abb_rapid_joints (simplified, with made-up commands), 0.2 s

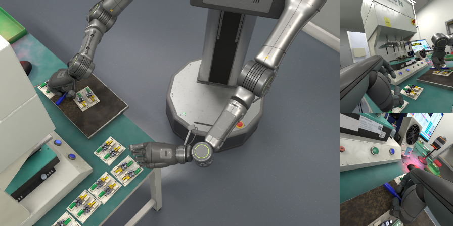R joints 9 42 100 4 -110 90, 502 -632 16, 0 0 -100, -4 -100 0, 7, tips 21 38 128, 21 74 129, 7 52 88, -12 48 79, -25 46 71. L joints 60 -12 23 86 -57 -72, 712 -255 105, -16 -71 -69, -41 68 -60, 14, tips 20 -33 128, 21 -79 129, 7 -52 89, -12 -48 79, -26 -47 71. Torso joints 718. Camera 1240 -37 1329, -49 -10 -86, -21 98 1
T_ROB_R: MoveAbsJ [9.0,41.7,100.2,4.4,-109.8,89.7], v10, fine, tool0;
T_ROB_R: g_MoveTo 7.1;
T_ROB_R: Set_thumb [20.7,37.9,127.8];
T_ROB_R: Set_index [21.2,73.8,128.9];
T_ROB_R: Set_middle [7.4,51.7,88.4];
T_ROB_R: Set_ring [-11.6,47.8,78.9];
T_ROB_R: Set_little [-25.3,46.4,71.2];
T_ROB_L: MoveAbsJ [60.2,-12.0,23.1,85.8,-57.4,-72.3], v10, fine, tool0;
T_ROB_L: g_MoveTo 14.4;
T_ROB_L: Set_thumb [20.0,-33.2,127.7];
T_ROB_L: Set_index [20.8,-79.3,129.4];
T_ROB_L: Set_middle [7.2,-51.6,88.7];
T_ROB_L: Set_ring [-11.8,-47.9,78.7];
T_ROB_L: Set_little [-25.8,-46.9,71.0];
Set_torso [717.5];

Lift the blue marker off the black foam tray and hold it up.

T_ROB_R: MoveAbsJ [8.9,41.4,99.8,4.3,-109.6,89.6], v20, fine, tool0;
T_ROB_R: g_MoveTo 2.5;
T_ROB_R: Set_thumb [20.7,40.4,127.9];
T_ROB_R: Set_index [21.2,70.3,129.5];
T_ROB_R: Set_middle [7.4,52.3,88.5];
T_ROB_R: Set_ring [-12.2,47.8,78.9];
T_ROB_R: Set_little [-25.0,46.8,71.1];
T_ROB_L: MoveAbsJ [60.4,-12.0,22.8,86.0,-57.4,-72.5], v10, fine, tool0;
T_ROB_L: Set_thumb [20.0,-32.3,127.6];
T_ROB_L: Set_index [20.7,-79.4,129.4];
T_ROB_L: Set_middle [7.2,-52.0,88.6];
T_ROB_L: Set_ring [-11.8,-47.8,78.4];
T_ROB_L: Set_little [-25.5,-46.9,71.2];
